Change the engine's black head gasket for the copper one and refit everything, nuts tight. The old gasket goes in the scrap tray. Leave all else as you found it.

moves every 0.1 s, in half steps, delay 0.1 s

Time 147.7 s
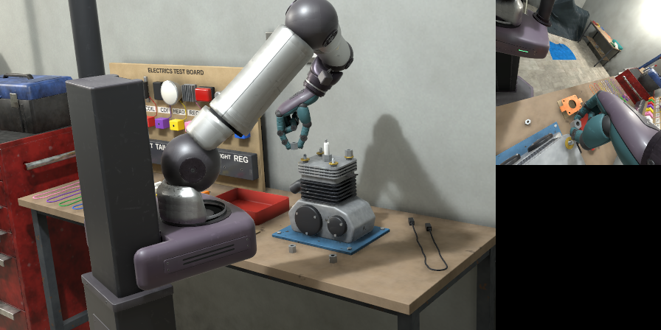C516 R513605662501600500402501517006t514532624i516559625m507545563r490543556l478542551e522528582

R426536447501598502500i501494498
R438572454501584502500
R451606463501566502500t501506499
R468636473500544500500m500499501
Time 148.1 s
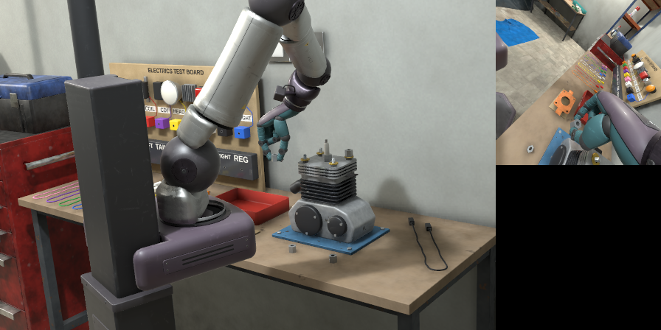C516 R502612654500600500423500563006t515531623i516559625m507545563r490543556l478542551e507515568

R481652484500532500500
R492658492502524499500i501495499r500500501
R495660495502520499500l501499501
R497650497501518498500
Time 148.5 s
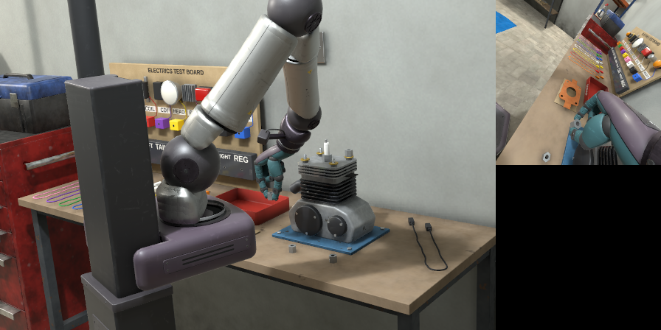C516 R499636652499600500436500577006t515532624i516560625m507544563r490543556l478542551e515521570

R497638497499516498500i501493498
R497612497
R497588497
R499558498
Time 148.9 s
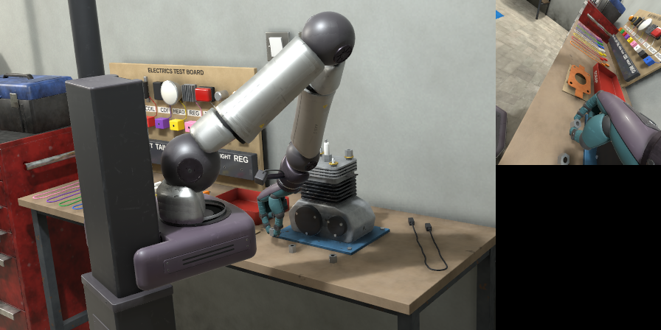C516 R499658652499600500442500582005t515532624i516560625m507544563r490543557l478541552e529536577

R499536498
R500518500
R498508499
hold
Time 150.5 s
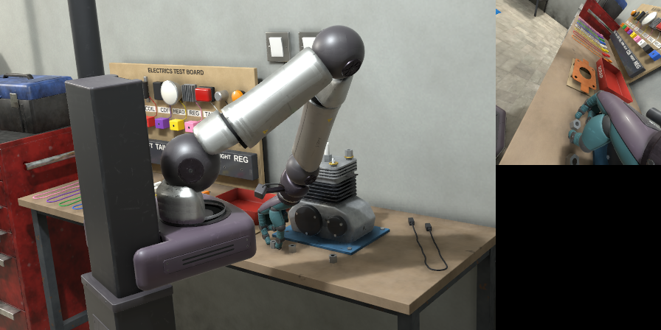C516 R499664652500600500443500582015t515526624i516567625m507544569r490541560l478540556e534543580

Rt499495501m500499504l501500502
Rt500502500i500501500r500501503l501500502
Rt501508499i501495499m500500499r500501500l501500500
Rt500509498i501493499m500500497r500501498l500500497
Rm500500497r500500497l501500497
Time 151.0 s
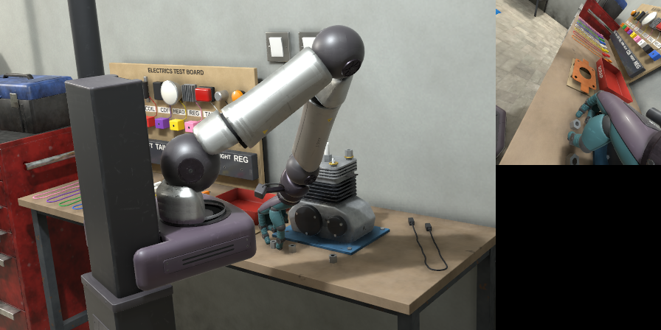C516 R499664652500600500443500582018t515524624i515569625m507543573r490540565l479539559e534542580

R498498499t500506499m500500497r500500497l501500498
R499480496t500495501i499504501m500500502r500500502l501499503
R499456496i499506501m500501503r500500502
R499420498t500494501i499505501l500500503e450430476
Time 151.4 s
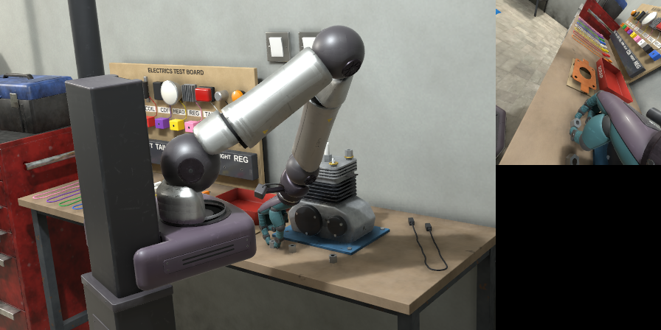C516 R499664652500600500443500582008t515531623i516565625m507543570r490540562l479539556e534542580

R500390500m500500502r500500502e429408465
R500362500i500499500e403390453
R498342499i500499500e383388442
R498328499e366392438
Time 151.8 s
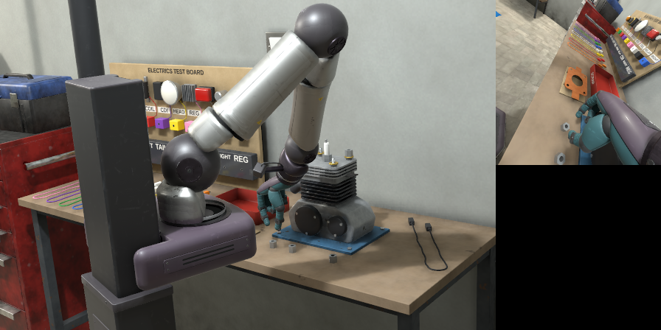C516 R499649652500600500443500583016t515525624i515570625m507543574r490540565l479539559e524530575

R499324498e356402441
R511324501
R526332505500504500500
R560354517501534502500
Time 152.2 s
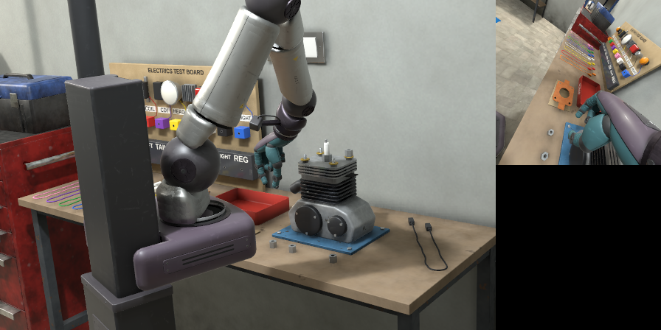C516 R499621652500600500444500583016t515525624i515569625m507543574r490540566l479539559e502513565

R592386527501570502500
R628426538501602502500
R648460543500618500500
R651482545500618500500
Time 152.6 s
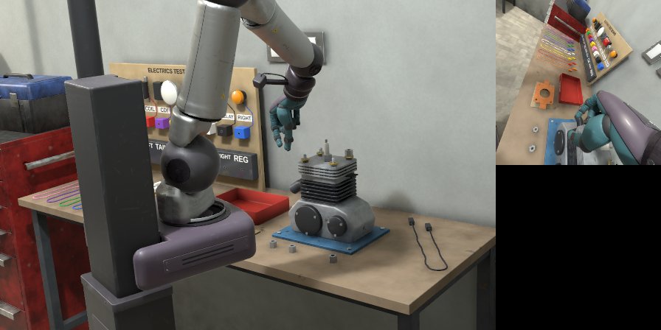C516 R511602656500600500469500595016t515525624i515569625m507543574r490540566l479539559e484506565

R644494543502612499500
R624502538501606498500
R596506528501598498500
R570510521499592498500
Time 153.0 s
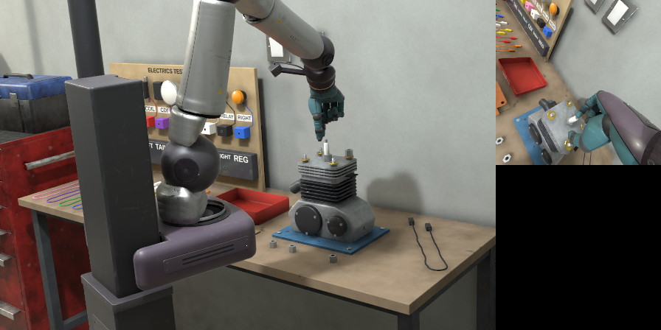C516 R534600662499600499531501595016t515525624i515569625m507543574r490540566l479539559e483505573

R552508515501588496500
R538508511499586496500
R527508507501586496500
R520508505499588496500
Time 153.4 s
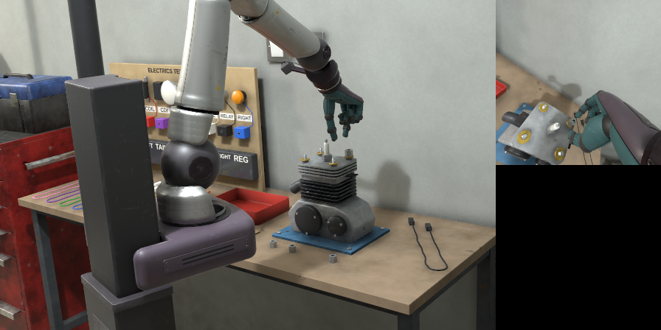C516 R544602665498600499572502569016t515525624i515569625m507543574r490540566l479539559e479505584

R517510502499598496500
R517512502499612496500
R515514502499626496500
R511518501499636496500
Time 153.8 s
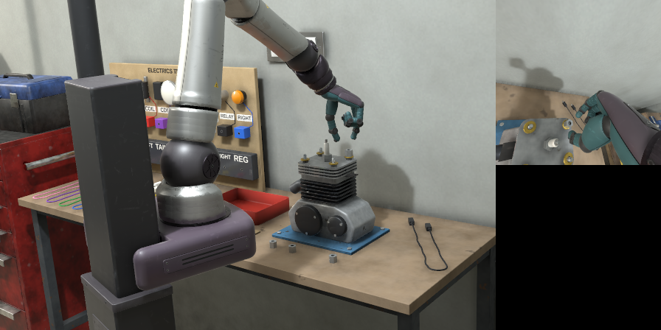C516 R547603666498600500597502524016t515525624i515569625m507543574r490540566l479539559e476506595

R506520500497640497500e525554618
R501524498498644499500e533566617
R499524498498644499500e543576615
R497526497498646501500
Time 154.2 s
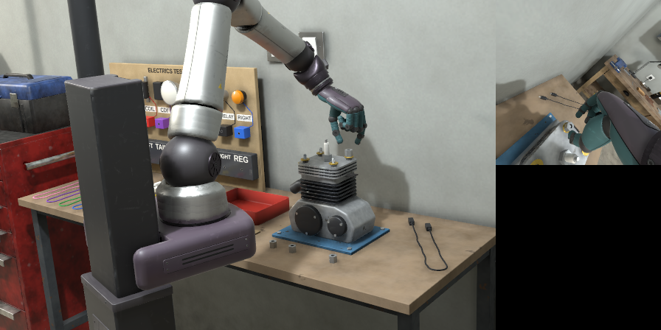C516 R549606667500600501587500451016t515525624i515569625m507543574r490540566l479539559e479513612

R495524497498640501500
R497522497499628502500
R497520497499604502500
R497518497499572502500
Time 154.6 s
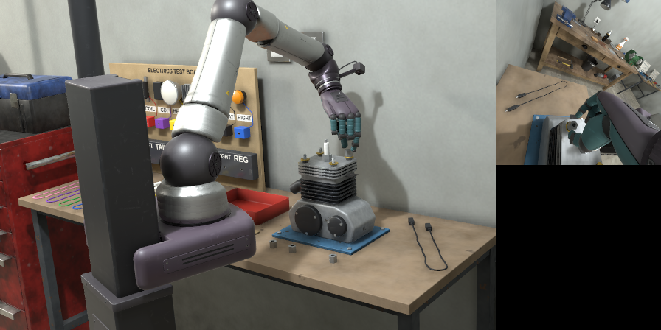C516 R549610667501600500528500404016t515525624i515569625m507543574r490540566l479539559e487526627

R499514496499540502500
R497508497500518500500
hold
hold
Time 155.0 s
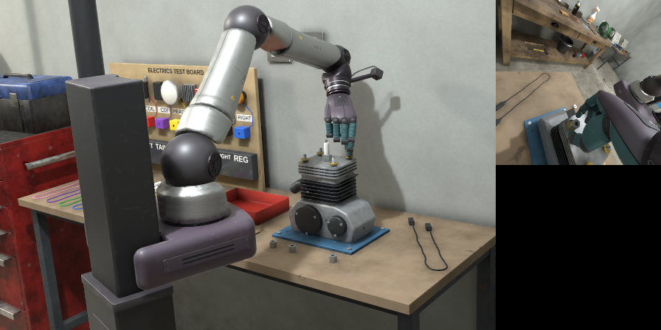C516 R549612667500600500497500400016t515525624i515569625m507543574r490540566l479539559e492532632

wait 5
R499500498
R499502498t500504500i500495500
hold
Rt500504500i500494500
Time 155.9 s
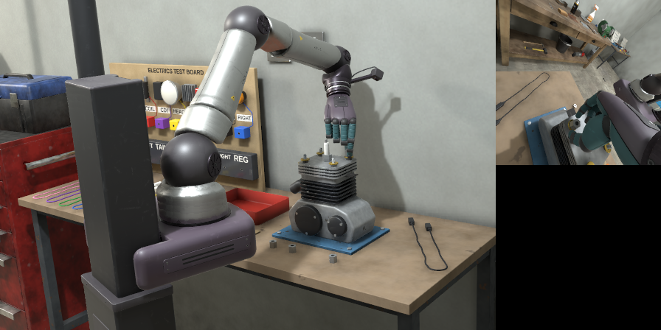C516 R549613667500600500496500400013t515527624i515567626m507543574r490540566l479539559e492532632

Rt500503500i501494500
Rt500503500
Rt499503500i500497500
Rt500503500i500499499
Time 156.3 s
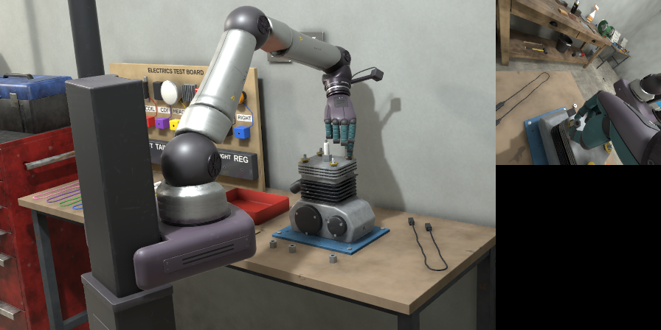C516 R549613667500600500496500400006t515531624i516562626m507543574r490540566l479539559e492533632

Rt500506498i501490497m500500499
Rt501514496i503482494m500500497r500500497l500500497
Rt502519493i504477491
R499498498500492500500t502519493m500500497r500500497l501500497
R501498498500456500500i504479492m500500497r500500497l501501498
R501498496500414500500t501517494i503480492m500500497l501501498
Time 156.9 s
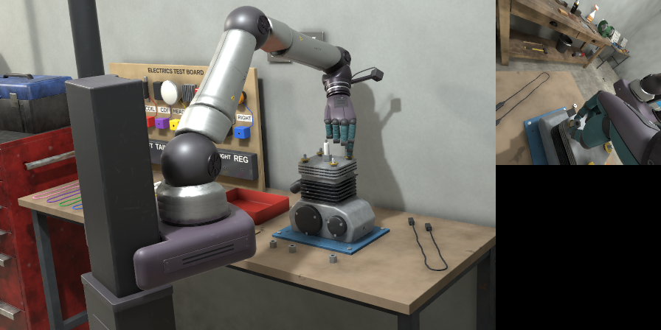C516 R549613667500600500497500400003t515533624i516559625m507543571r490540563l479539556e492533632

R501498496502378499500t502516495i503481493m500500497r500500497l500500498
R501498496500362500500t503514496i503483494m500500497r500500497l500500498e449420426
R499498498500356500500t503513496i503485495m500500497l500500498
R499498498500356500500t502512497i501488496m500500497r500501498l500501498
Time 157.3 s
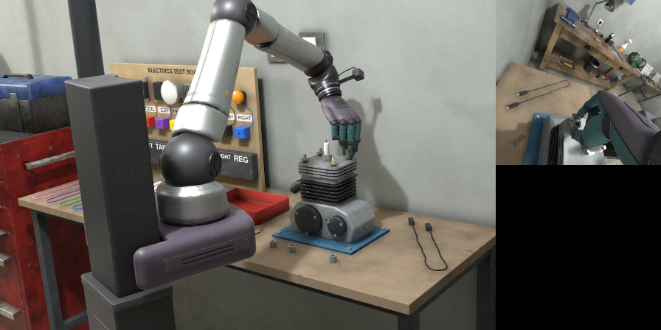C516 R549613667500600500548500413004t514532624i516559625m507543567r490540559l479540554e484523625

R500498500500356500500t502510497i500490497l500501498
R498498499500356500500t502509498i500492498m500501498
R498498499500356500500t502507498i501494498r499501499l500501499
R498498499502358499500t501506498i501495498r499502500
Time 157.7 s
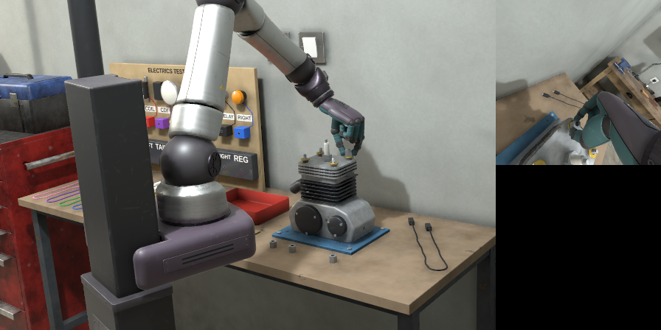C516 R549613667499600500596500473005t515531624i516559626m507544564r490541557l478541552e480513610

R498500499502374499500t500504499i501496499m500500501l500500501
R497500497502394499500t500505499i501494499m500500503r500501502l501499502
R499500498502410499500t500509498i502490497
R499498498502418499500t500510497i502486495m499500500r500500499
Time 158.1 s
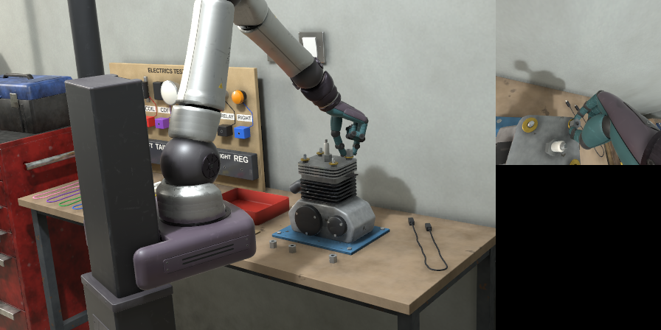C516 R549613667499600499590501543005t516532624i516561626m507544564r490542558l478541552e482508597

R501500498502420501500t500507498i502488496l500501499e582514420
R499498498502418501500t500505498i501490497m500500498r500501498e594524417
R499498498502416501500t500506498
R498500499503402503500t500507498m500501498l500500499
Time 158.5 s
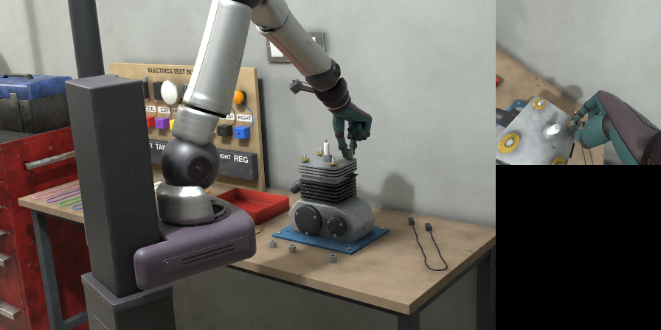C516 R549613667500600498562501578005t516533624i516560626m506544565r490542557l478541552e493509585

R499498498503386503500t500510497i502487495r500500499
R499496498503370503500t501512497i503485495
R501494498503362503500e655642438
R501494496503358503500t502515495i503483494
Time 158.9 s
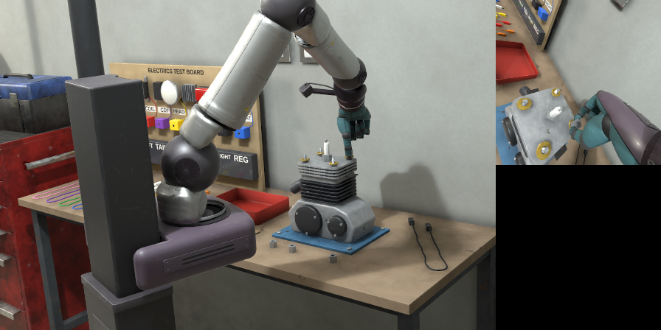C516 R549613667501600498509502600005t515533624i516560625m506545563r490543556l478542551e515521569

R501496496503356503500t502514495i502484494
R499496496501354504500t501512496i501486495
R499496498501354502500t501510497i501487496
R499496498501356502500i502488496
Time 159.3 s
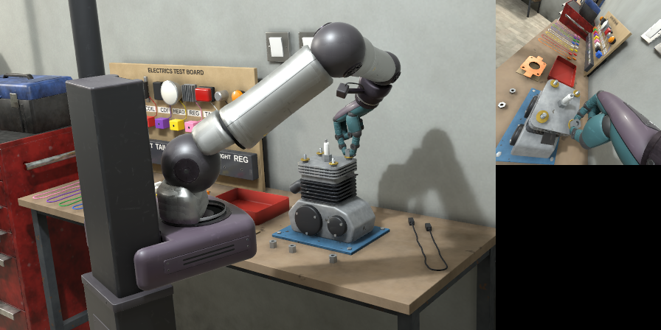C516 R549613667501600500436501577005t515533624i516560626m506545563r490543556l478541551e534543569

R499498498499358502500t501509497
R499498498499392502500t500508498i502489496
R499496498498434501500t500507498i502490497
Rt500508498i502489497
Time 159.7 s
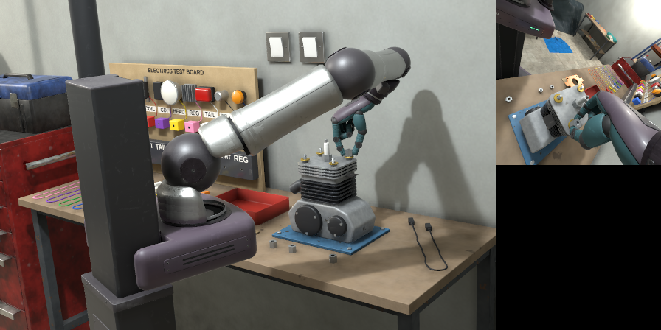C516 R549613667500600501401500511005t516533624i516560626m506545563r490543556l478541551e540555588

Rt500510497i502487496
hold
Rt500508498i501489496
Rt500505499i501493498
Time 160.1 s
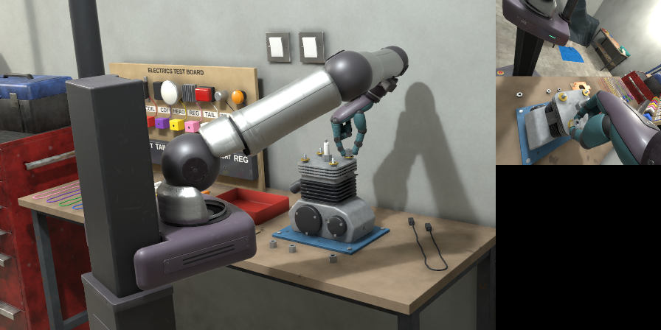C516 R549613667500600500400500499005t516533624i516560626m506545563r490543556l478541551e539556591

Rt500501500i500499500
R499498498500504500500t500498500i500502500
R499498498500508500500t500496500i500503500
R499498496500526500500t500493500i500508499m500500502r500499501l500499501
R499498496500564500500t500495500m500501504r500498504
R499498496500604500500i499504499m500499505r500499504l501498505e497460402
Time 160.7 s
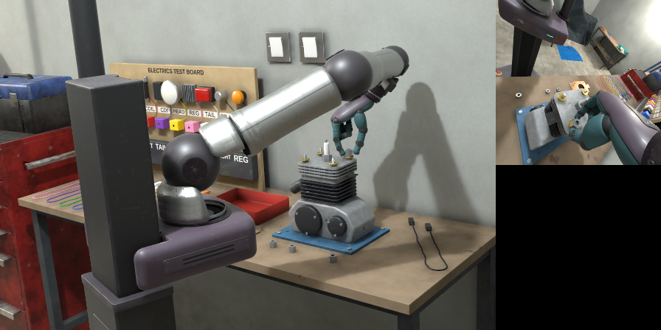C516 R549613667500600500400500503012t516528624i516564626m506545563r490542556l478541551e539555590

R499498496500630500500m500498508r500499507l501499504
R499498498502640499500i500499500m500498505l501498504
R498498499502644499500t499500500m500501503r500499505l500500504
R498498499502644501500m500500502r500500502
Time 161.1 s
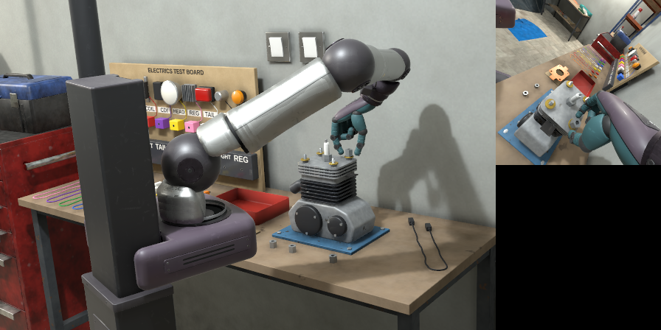C516 R549613667501600499420501560016t516526624i515569625m506543571r490541563l479539556e537547574

R497498497502646501500m500500502l500500502
R499500496502642499500m500500502r500500501
R499502496502638499500m500500502
R499502498501630498500
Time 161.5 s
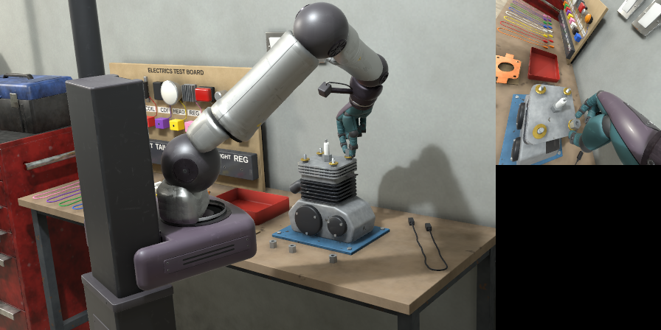C516 R549613667500600499485501599015t515526624i515568625m506544573r490540566l478539559e522528566

R501498498501616498500
R501492498503600497500e361432599
R501490498503590497500e382456587
R499492496501584498500e401472578
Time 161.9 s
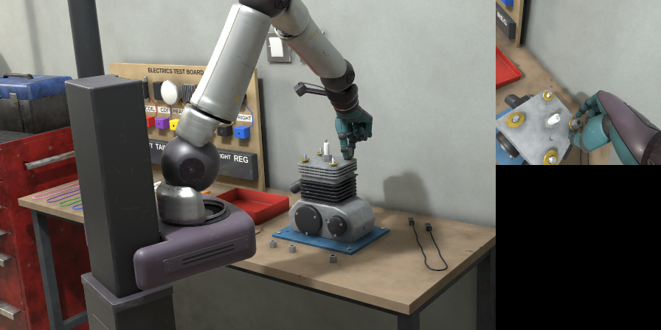C516 R549614667499600499549502587015t515526624i515568625m506543574r490540566l478539559e499511581

R499494498501582498500e413484577
R499494498499582498500
R499494498499586498500
R499494498499602498500
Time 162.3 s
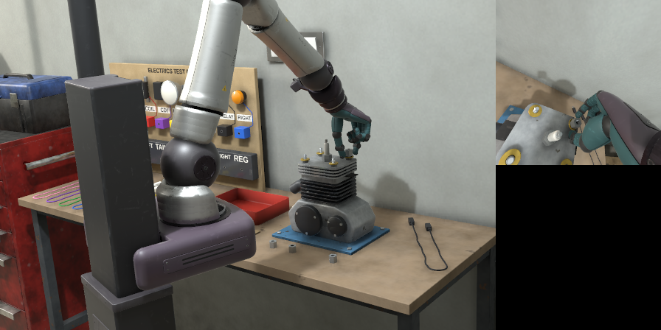C516 R549613667499600500583501556015t515526624i515568625m506543574r490540566l478539559e485508593

R499496498499620496500
R499496498499634496500
R499496498497642497500
R499498498498644499500
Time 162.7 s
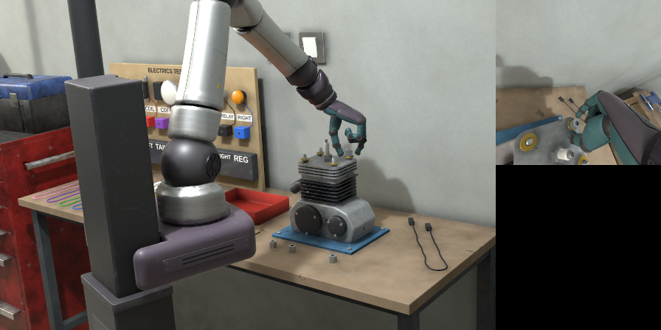C516 R549613667499600501600501500015t515526624i515568625m506543574r490540566l478539559e478510605

R497500497498644499500
R495500497498644501500
R493500498498636501500t500504500i499496500
R494500500499600502500
